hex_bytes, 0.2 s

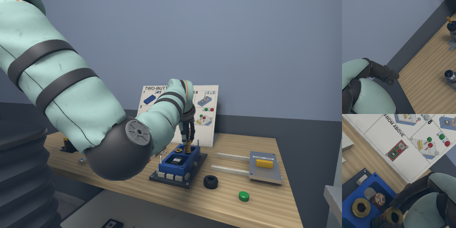R 49 227 607, 0 100 0, 41 0 91, 21, tips 13 20 104, 19 53 106, 3 54 105. L -636 -7 903, 0 100 0, -41 0 -91, 81, tips 13 10 103, 18 -89 104, 3 -90 105. Base. Camera 321, -1 21 98, 100 3 0

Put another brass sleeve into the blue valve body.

800800800800800800EE2800800800800800800800800800800800800800800800000800800800800800800800800800800800800
